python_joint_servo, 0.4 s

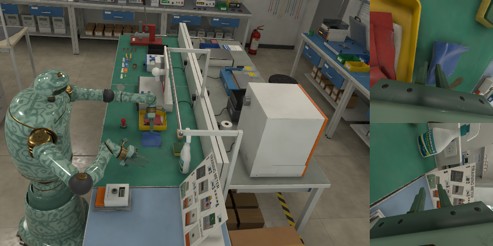R joints 99 53 -98 130 48 -90 27, 576 -200 969, 87 0 -50, 50 -2 87, 30. L joints 73 34 -51 58 117 -105 47, 631 257 837, 2 -45 -89, -2 -89 45, 20. Torso joints 247. Base. Camera 533 -1404 2107, 15 80 -58, 99 -12 9
right.servo_j([1.728, 0.923, -1.707, 2.263, 0.839, -1.570, 0.473])
right.gripper.move(0.030)
left.servo_j([1.282, 0.601, -0.894, 1.018, 2.050, -1.827, 0.818])
left.gripper.move(0.020)
torso.move(0.247)
base.move(0.000, 0.000, 0.000)

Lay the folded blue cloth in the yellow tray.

right.servo_j([1.727, 0.924, -1.707, 2.263, 0.839, -1.569, 0.473])
left.servo_j([1.329, 0.614, -0.944, 1.079, 2.018, -1.879, 0.917])
left.gripper.move(0.024)
